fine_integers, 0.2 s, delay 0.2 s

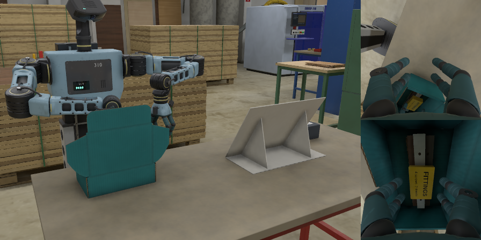R 439 -6 878, 0 0 -100, 100 0 0, 71, tips 19 -43 131, 19 44 131, -19 43 131, -19 -42 131. L 344 231 930, 0 0 -100, 87 49 0, 43, tips 19 29 131, 19 -30 131, -19 -30 131, -19 29 131. Base. Camera 1586 -353 1388, -84 46 -28, 48 88 0
43881,-591,87763,22165,22238,61,7117,1864,-4311,13098,1857,4426,13115,-1857,4302,13106,-1857,-4219,13080,34440,23097,93032,-15808,-27128,19,4315,1859,2949,13066,1857,-2986,13089,-1857,-2973,13122,-1857,2942,13074,0,0,0

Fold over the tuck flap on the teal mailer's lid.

42159,-3982,92918,17429,26096,-48,7019,1863,-4304,13101,1857,4281,13112,-1857,4279,13104,-1857,-4240,13113,35740,21066,93651,-7293,-30554,5,4314,1859,2968,13069,1857,-3021,13093,-1857,-3007,13126,-1857,2973,13077,5,4,1
